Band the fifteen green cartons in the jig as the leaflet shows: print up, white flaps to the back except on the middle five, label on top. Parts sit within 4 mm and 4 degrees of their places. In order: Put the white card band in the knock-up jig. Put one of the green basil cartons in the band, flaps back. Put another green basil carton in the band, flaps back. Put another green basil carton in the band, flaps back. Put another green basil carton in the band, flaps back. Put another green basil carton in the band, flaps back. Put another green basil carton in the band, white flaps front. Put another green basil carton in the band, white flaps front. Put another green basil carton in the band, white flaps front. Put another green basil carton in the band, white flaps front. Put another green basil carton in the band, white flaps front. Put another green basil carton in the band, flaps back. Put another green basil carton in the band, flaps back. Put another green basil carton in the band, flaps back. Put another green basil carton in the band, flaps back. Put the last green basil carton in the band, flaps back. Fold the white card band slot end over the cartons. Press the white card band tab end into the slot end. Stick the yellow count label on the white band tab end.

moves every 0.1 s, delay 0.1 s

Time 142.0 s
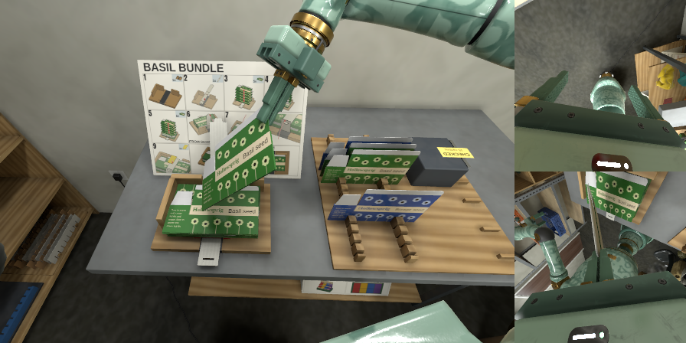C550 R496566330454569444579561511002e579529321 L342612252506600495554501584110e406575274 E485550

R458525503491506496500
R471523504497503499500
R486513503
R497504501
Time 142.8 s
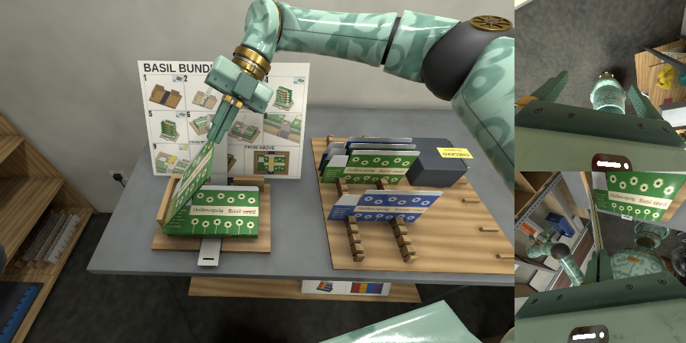C550 R479576331453565440582557498002e565535324 L342612252506600495554501584110e406575274 E485550

R495511501
R494512502
R495510502
R497507500500500500528
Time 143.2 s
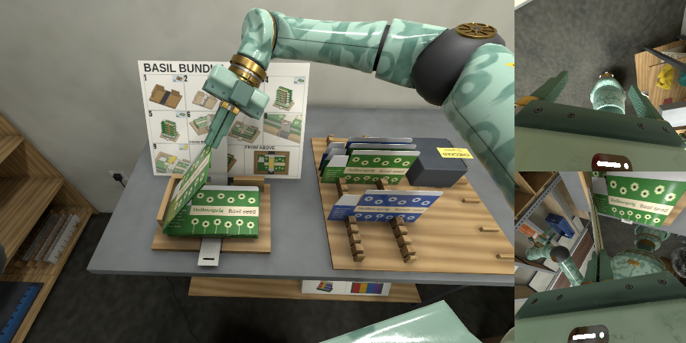C550 R477580332453565439582557498002e562538324 L342612252506600495554501584110e406575274 E485550

R499503500
hold
hold
R501501499
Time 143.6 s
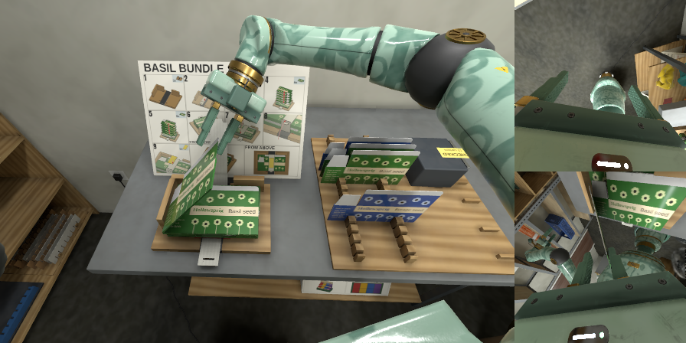C550 R476582332454564439582557498030e561539324 L342612252506600495554501584110e406575274 E485550

R509509499503502500500
R518519499506504500500
R524528499509506500500
R526535500511508500500
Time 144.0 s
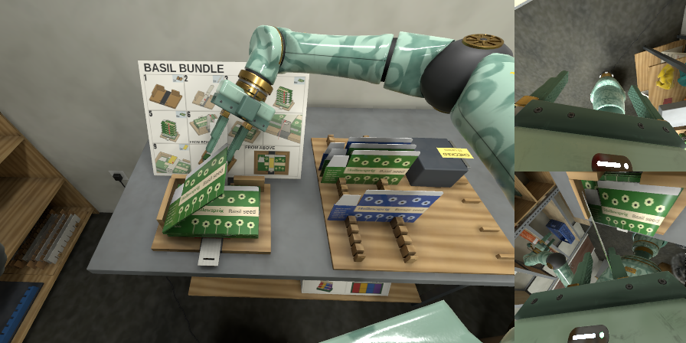C550 R481588332451568445582557498030e567540324 L342612252506600495554501584110e406575274 E485550

R524538500514510500500
R522540500515510499500
R518539500514510499500
R514537500513509500500
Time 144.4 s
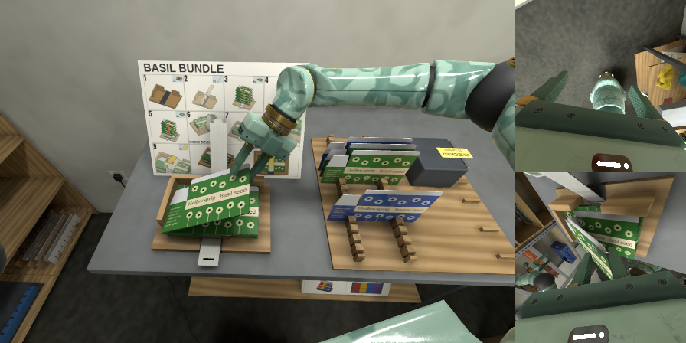C550 R492606332446578468582557498030e584545320 L342612252506600495554501584110e406575274 E485550

R511530500510507500500
R509522499507505500500
R510512498
R514502499502500500500
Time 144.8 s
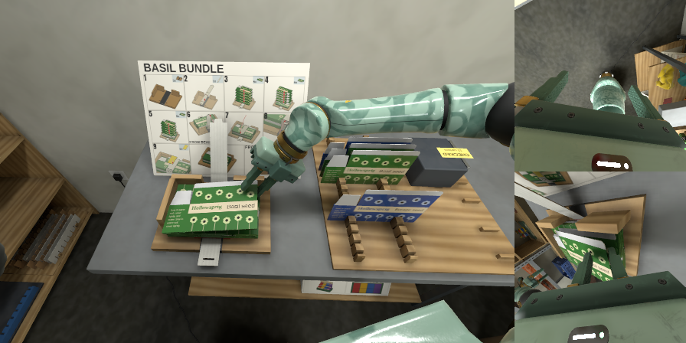C550 R496617331443581484582557498030e591549316 L342612252506600495554501584110e406575274 E485550

R523486500506495501500
R532473501512490503500
R540466504516485505500
R545463508519482505483
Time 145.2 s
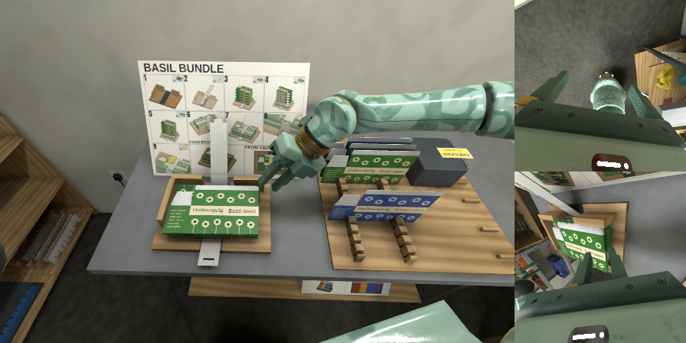C550 R508610332442580488579559514030e601546311 L342612252506600495554501584110e406575274 E485550

R546465513522480506500
R546468517523479506500
R546470519523479506500
R546473519523478507500
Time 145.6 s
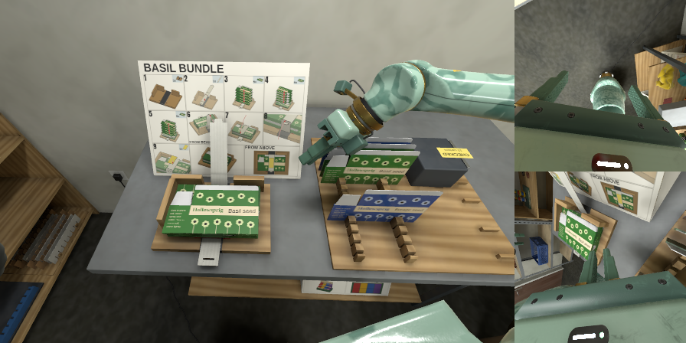C550 R528595338437577497564554554013e617541297 L342612252506600495554501584110e406575274 E485550

R549477518524478507500
R553483515523479506500
R557492512521481506500
R557500509519483506500
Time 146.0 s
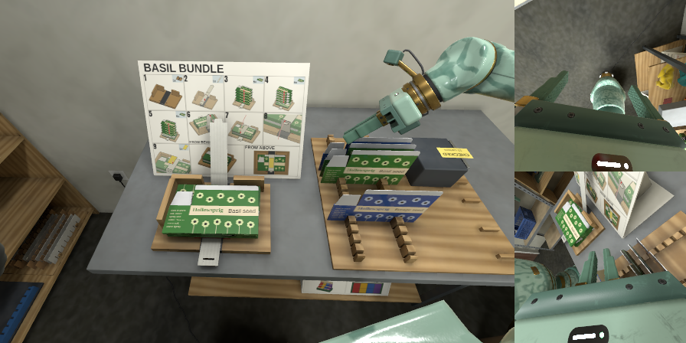C550 R550587345429571502537534587013e626540285 L342612252506600495554501584110e406575274 E485550

R558505507518484505500
R558508505517485505500
R557512504515486504500
R555516503513488503500
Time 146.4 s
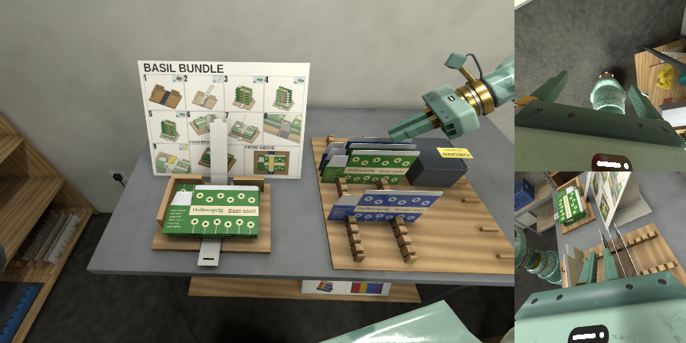C550 R579590349423563503510508599013e630540277 L342612252506600495554501584110e406575274 E485550

R544518502508493502500
R531517501504496501500
R516511500
hold
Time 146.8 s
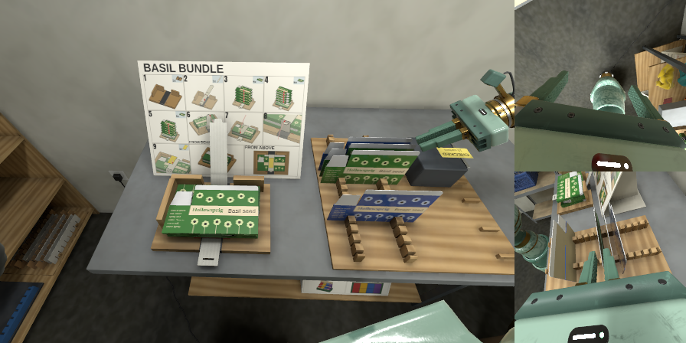C550 R593597349421561502503500600013e629542279 L342612252506600495554501584110e406575274 E485550

hold
hold
R500510500
R500520500
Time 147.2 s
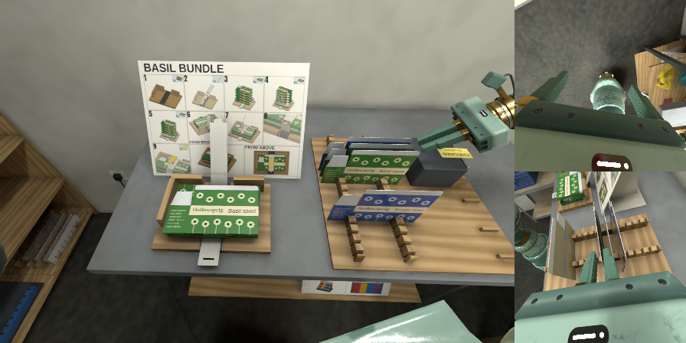C550 R593597349421562502503500600013e629542279 L342612252506600495554501584110e406575274 E485550

R499525500
R500525500
R500519499
R500511499500500500487
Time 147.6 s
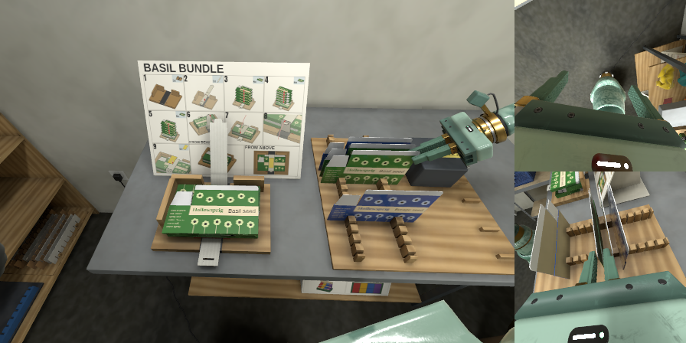C550 R593608349421562502503500600013e628545282 L342612252506600495554501584110e406575274 E485550

hold
R500500500
hold
R500497500
R497484500
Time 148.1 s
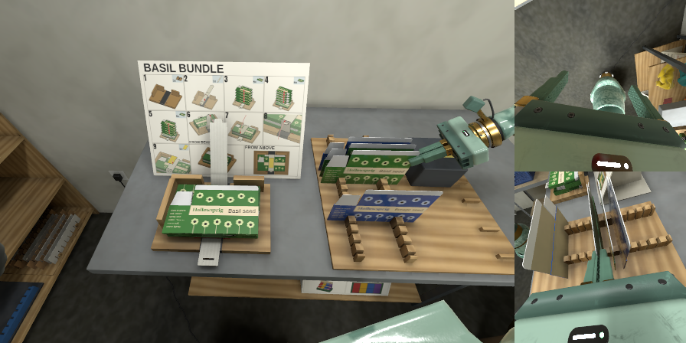C550 R593610349421562502503500600002e627546283 L342612252506600495554501584110e406575274 E485550

R493468500
R484454500
R475447500
R466448499500500500500
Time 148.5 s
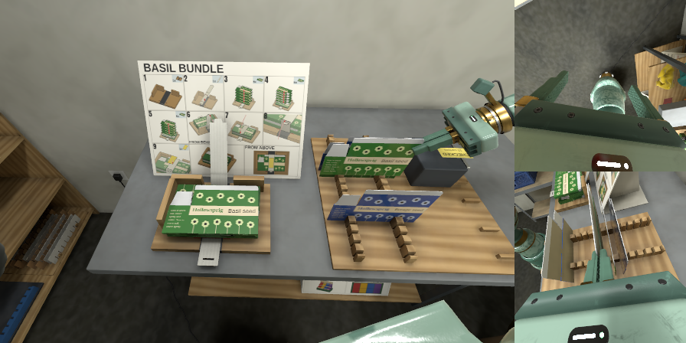C550 R588594349421562502503500600002e630541278 L342612252506600495554501584110e406575274 E485550

R459453499499501500500
R453458499496502499500
R449465497492504497500
R447476493484508493500
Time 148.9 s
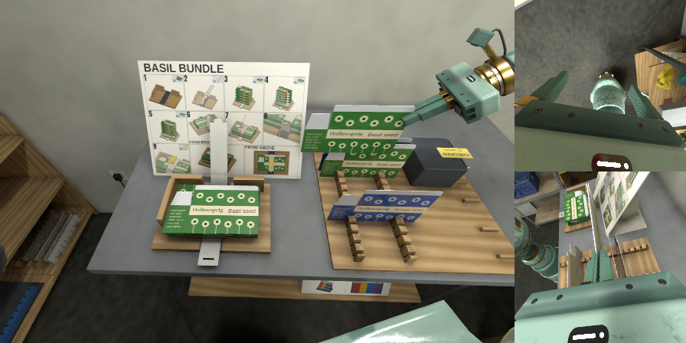C550 R572577349422563502505503600002e630539278 L342612252506600495554501584110e406575274 E485550

R446485489477512489500
R448491487474514488500e483493530
R451494486473514487500
R452495485472515487500
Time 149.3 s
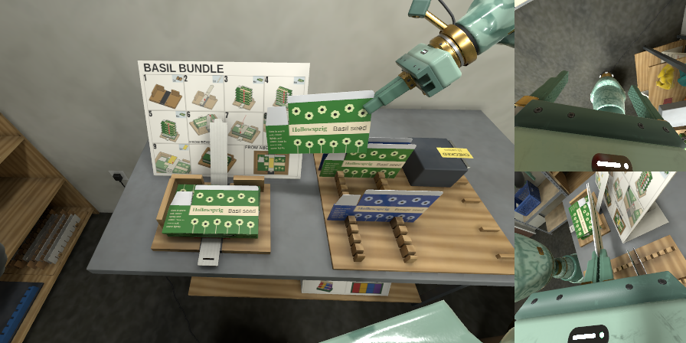C550 R549569345432573492522531593002e624537288 L342612252506600495554501584110e406575274 E485550

R451496485472515487500
R451495485472514487500
R451495485472514487500
R451495485472515487500
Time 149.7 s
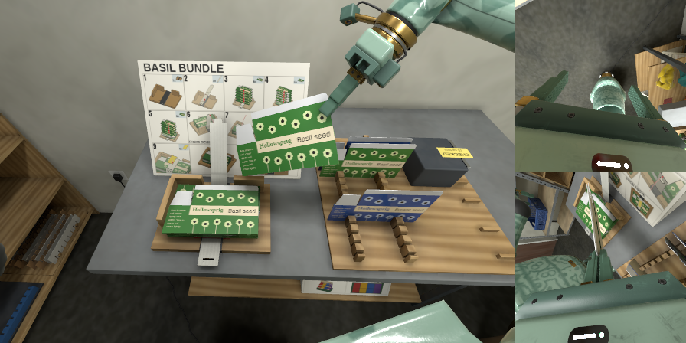C550 R524567338446578470552560561002e605534308 L342612252506600495554501584110e406575274 E485550

R451494485472515487500e456493527
R449494485473515487500
R447497486474514487500
R445509491478512490500
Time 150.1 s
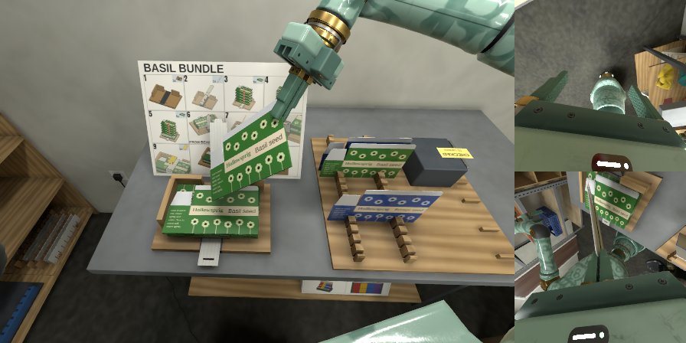C550 R502565332453572449575563520002e584532320 L342612252506600495554501584110e406575274 E485550

R447520497483509493500
R458524501491505496500
R471523503497503499500
R485514503
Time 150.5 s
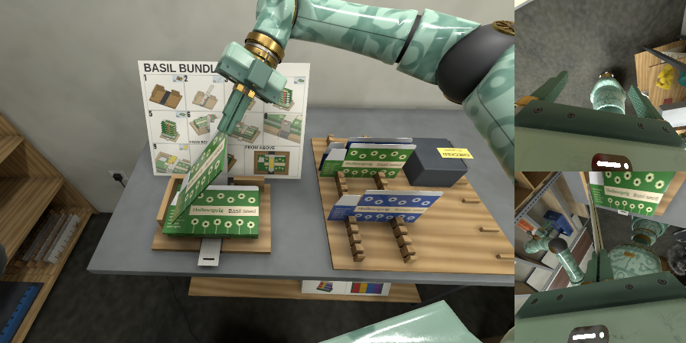C550 R482573330454565439582557499002e566538324 L342612252506600495554501584110e407575274 E485550

hold
hold
hold
R499503500
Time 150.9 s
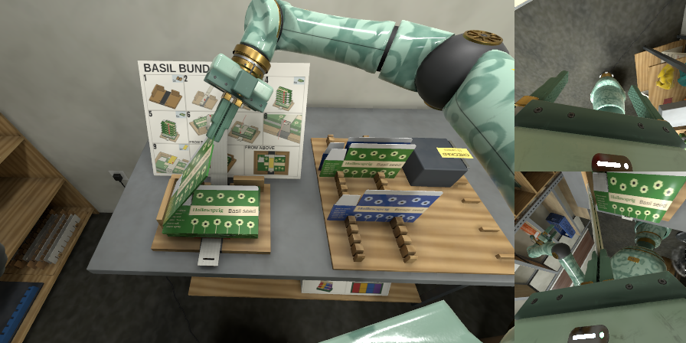C550 R479575331453565440582557498002e565539324 L342612252506600495554501584110e406575274 E485550

R497507501
R495510501
R495511501
R496510501
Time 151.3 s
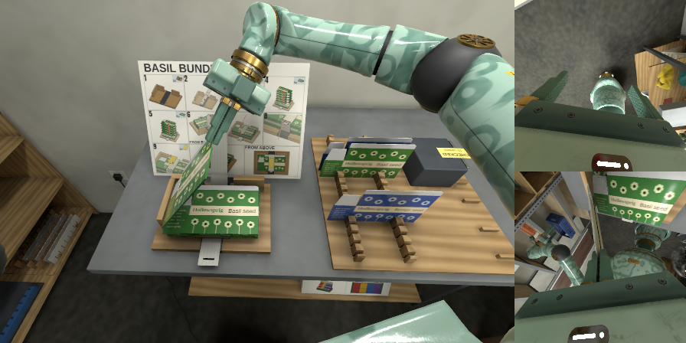C550 R478579332453565440582557498002e563541324 L342612252506600495554501584110e406575274 E485550

R497508501500500500528
hold
hold
hold
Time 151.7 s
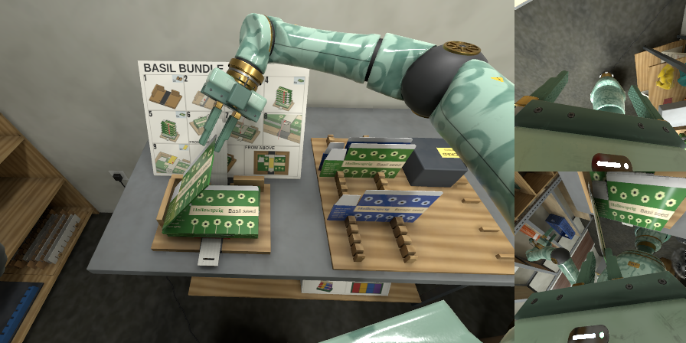C550 R476582332453564439582557498030e561542324 L342612252506600495554501584110e406575274 E485550

R502501499
R509509499502502500500
R517519499505504500500
R524528499509506500500
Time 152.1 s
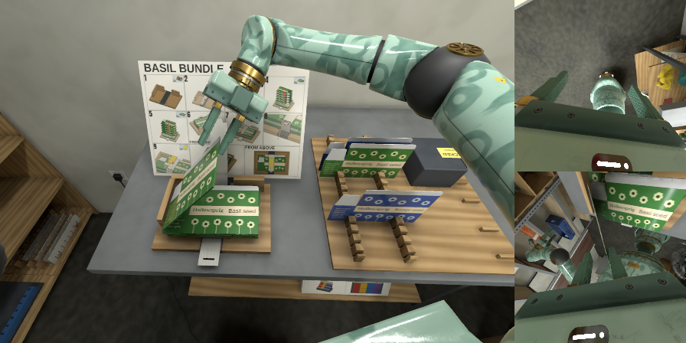C550 R478583332453565441582557498030e564543324 L342612252506600495554501584110e407575274 E485550

R526535499512508500500
R524538500514509499500
R522539501515510499500
R518540501514510500500
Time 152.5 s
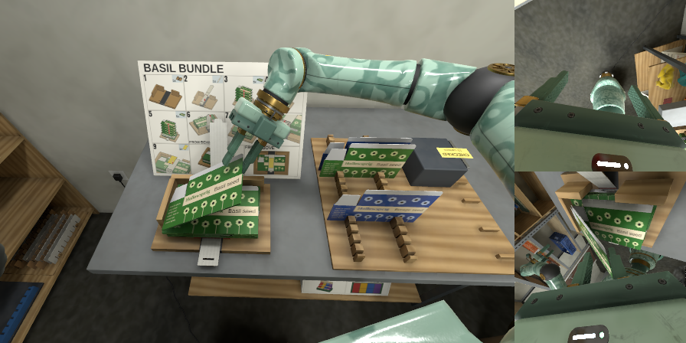C550 R488598332447574458582557498030e580548320 L342612252506600495554501584110e406575274 E485550

R515538500513509500500
R511530499510507500500
R508522499507505500500
R510512499
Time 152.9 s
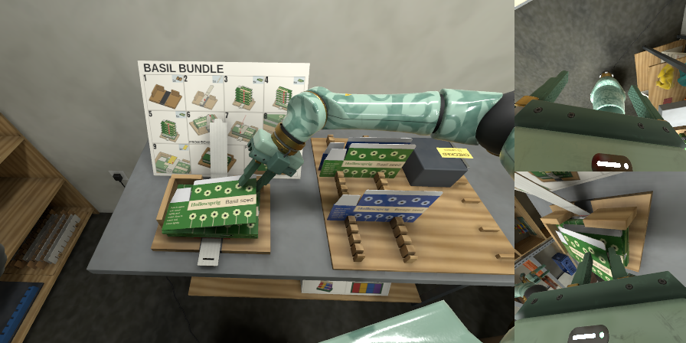C550 R495614332443580480582558498030e591554315 L342612252506600495554501584110e406575274 E485550

R514502498502500500500
R523486499506495501500
R533473502512490503500
R541467506517485505500
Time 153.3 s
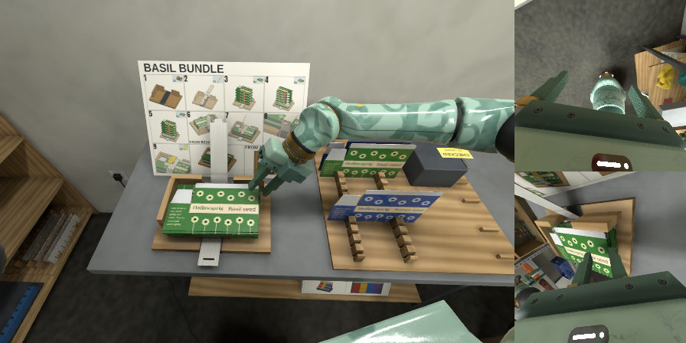C550 R502615331443581485581558503030e598553312 L342612252506600495554501584110e406575274 E485550

R546464510520482505483
R546466516522480506500
R546468520523479506500
R546470523523478506500
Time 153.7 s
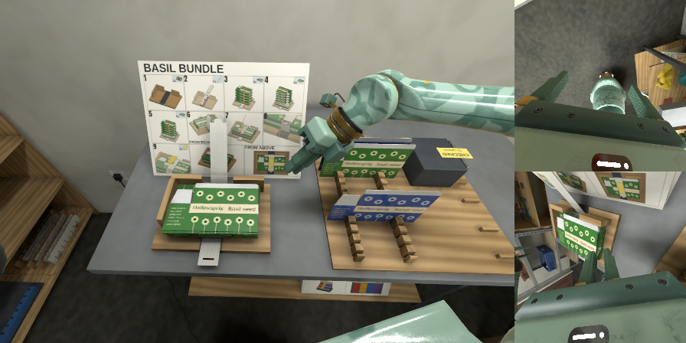C550 R520600336439579494571558540013e614546301 L342612252506600495554501584110e406575274 E485550

R546472523523478506500
R549478522523479507500
R553484519523480507500
R556493515521481506500
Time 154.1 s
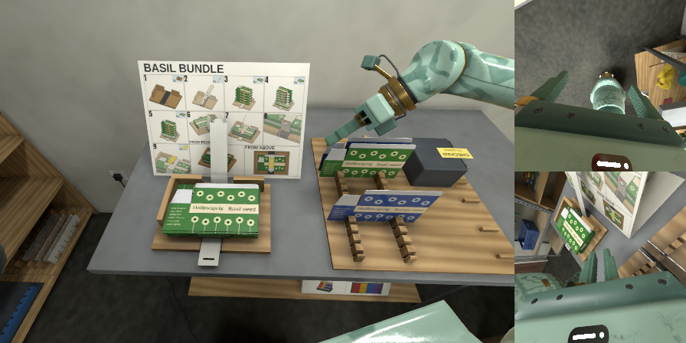C550 R541589346432573501547543577013e623542289 L342612252506600495554501584110e406575274 E485550

R558500512519482505500
R558504511518484505500
R558508509517485505500
R556513507515486504500
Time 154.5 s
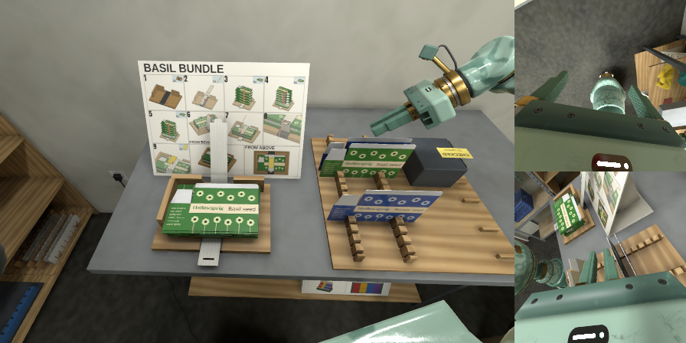C550 R566588352425566503521519596013e628542282 L342612252506600495554501584110e406575274 E485550

R554517506513489503500
R543518503508493502500
R531517501504496501500
R516511500
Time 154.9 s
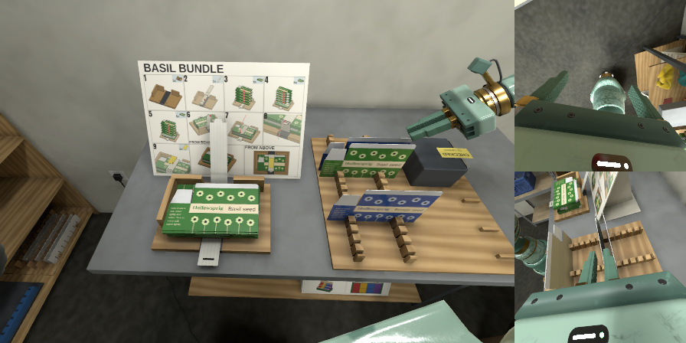C550 R591595355421561503504501600013e626545284 L342612252506600495554501584110e406575274 E485550

R504504500501499499500
hold
hold
R500510500
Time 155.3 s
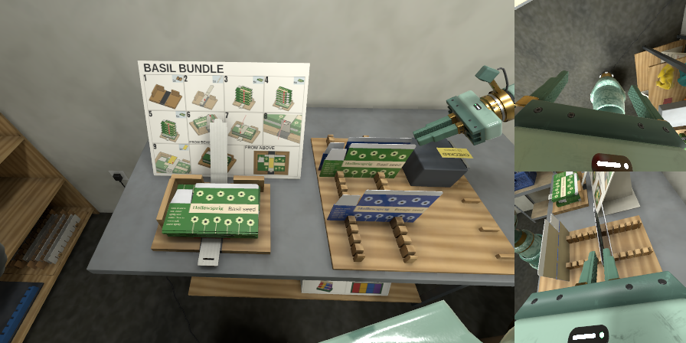C550 R593597355421561503503499600013e626545284 L342612252506600495554501584110e406575274 E485550

R500521500
R499526500
R499526500
R500519499
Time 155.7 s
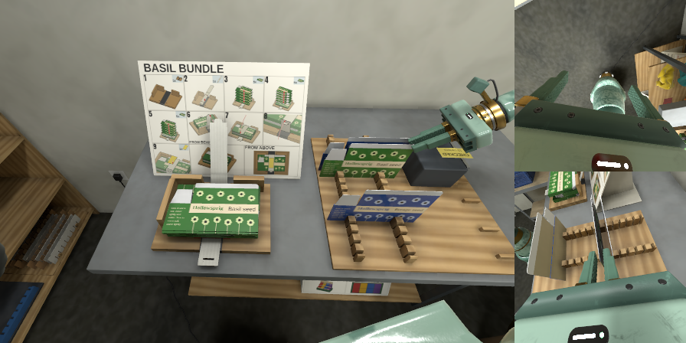C550 R593604355421562502503500600013e625548286 L342612252506600495554501584110e406575274 E485550

R500511499500500500487
hold
R500501500
hold
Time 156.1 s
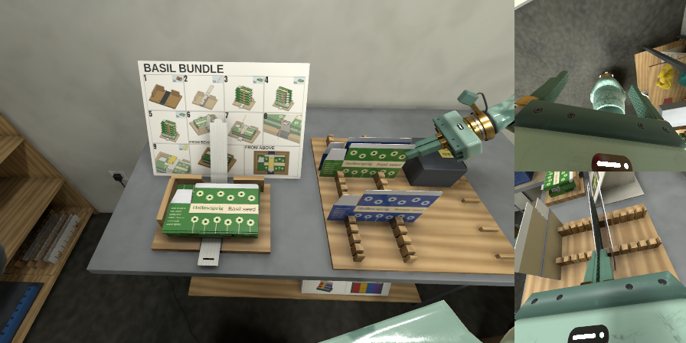C550 R593610355421561502503500600002e624550287 L342612252506600495554501584110e406575274 E485550

R500498500
R497485500
R493468500
R484453500
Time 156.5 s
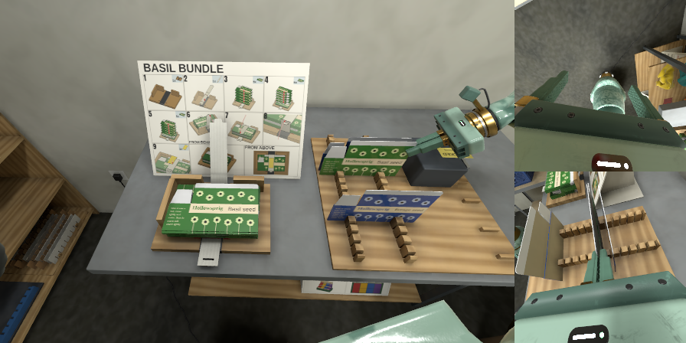C550 R592606355421562502503500600002e624549286 L342612252506600495554501584110e406575274 E485550

R475446500
R466447500500500500500
R459452500499500500500
R453458498496502499500
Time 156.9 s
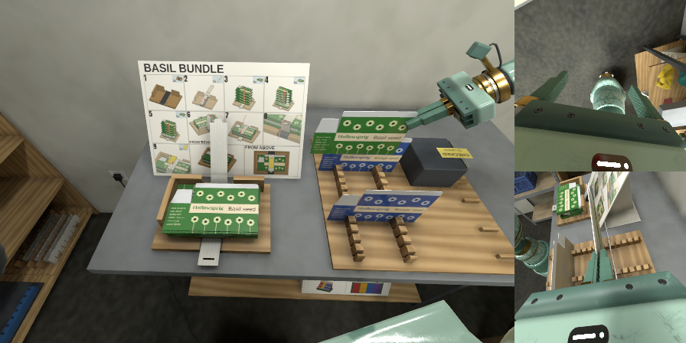C550 R580584355422562503503500600002e628543282 L342612252506600495554501584110e406575274 E485550

R449465495491504496500
R447475490484508493500
R447484486478512490500e487494522
R448491483474514488500
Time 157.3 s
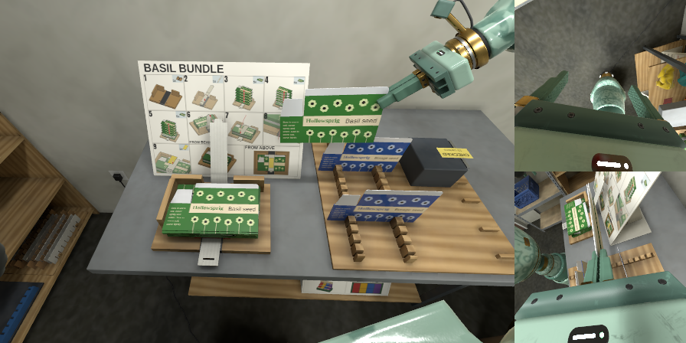C550 R557570352427569497513517598002e625541286 L342612252506600495554501584110e406575274 E485550

R451494482472515487500
R452496482472515487500
R451495482472514487500
R451494481472514487500
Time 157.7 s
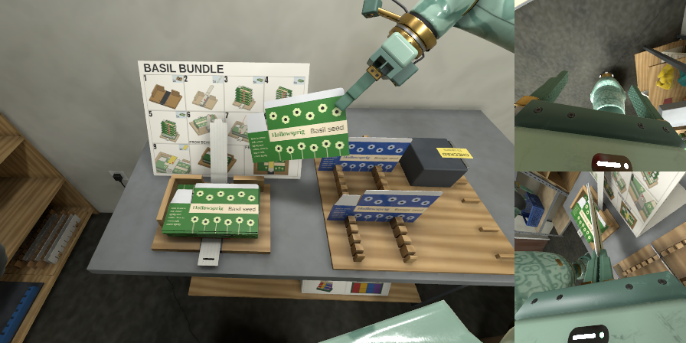C550 R535568345440578481539550577002e616539299 L342612252506600495554501584110e406575274 E485550

R451494481472515487500
R451494481472515487500
R451494481473514487500
R449494481473514487500e455497523
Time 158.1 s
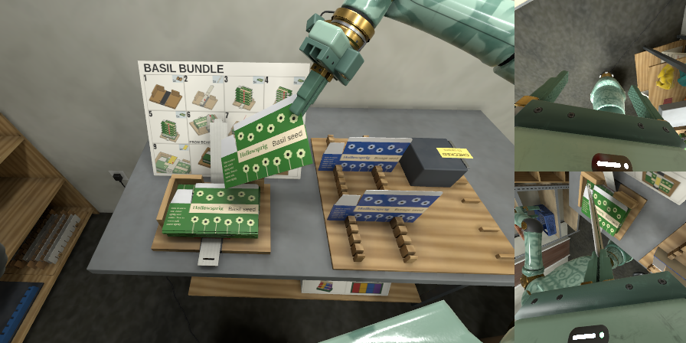C550 R514566336450576459565564541002e599537313 L342612252506600495554501584110e406575274 E485550

R447497483473514487500
R445507488477512490500
R446519494483509493500
R457524500491506496500
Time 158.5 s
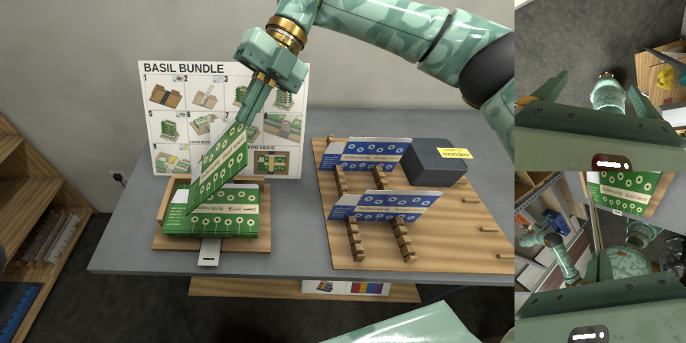C550 R490567330454567441580559504002e578538322 L342612252506600495554501584110e407575274 E485550

R470523503
R486514503
hold
hold
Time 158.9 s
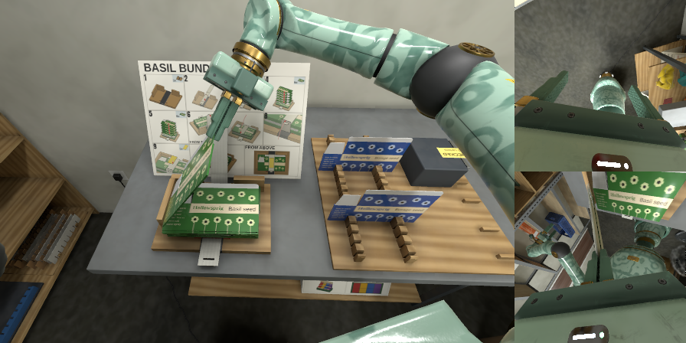C550 R479574331454565440582557498002e565543324 L342612252506600495554501584110e407575274 E485550

R501500500500500500500
hold
R499500500
R498503500
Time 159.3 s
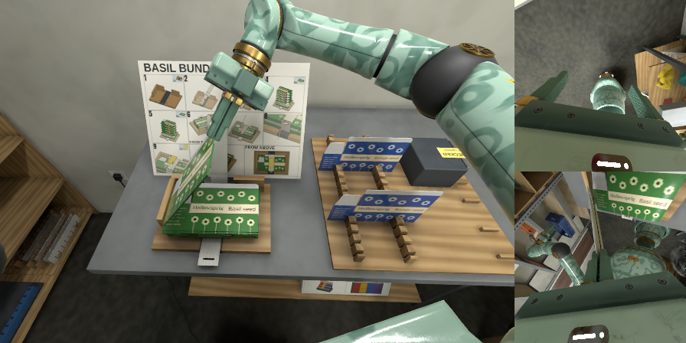C550 R479575331454565440582557498002e565543324 L342612252506600495554501584110e406575274 E485550

R497506500
R496510501
R495512502
R495510501
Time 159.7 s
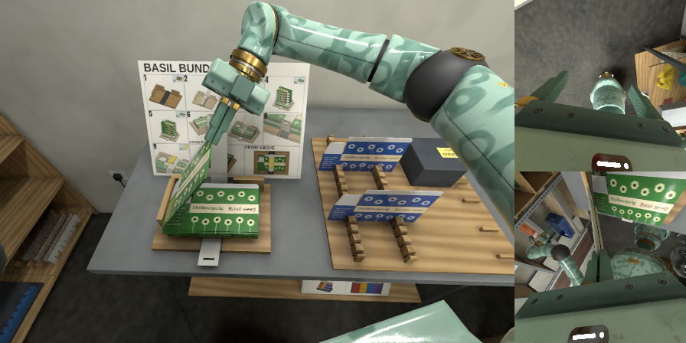C550 R478578332454565440582557498002e563544324 L342612252506600495554501584110e406575274 E485550

R497507500500500500528
R499504500
hold
hold
